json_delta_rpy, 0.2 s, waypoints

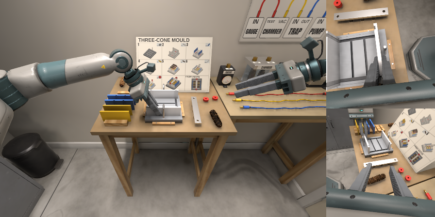R 583 -286 174, 34 74 -57, 91 -42 -1, 50. L 604 21 50, 0 -47 -88, -100 0 0, 8. Base. Head 0 40. Camera 139 -2 459, 76 0 -65, 0 -100 0

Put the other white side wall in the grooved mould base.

{"right": {"position": {"x": 0.2, "y": 0.0, "z": -0.1}, "rotation": {"roll": -0.1, "pitch": 0.0, "yaw": 0.0}}, "left": {"position": {"x": 0.1, "y": 0.1, "z": -2.0}, "rotation": {"roll": 0.1, "pitch": 0.1, "yaw": 0.0}, "grip": 0.18}, "base": {"forward": 0.1, "left": 0.2, "turn_left": 0.0}, "head": {"pan": -0.1, "tilt": 0.1}}
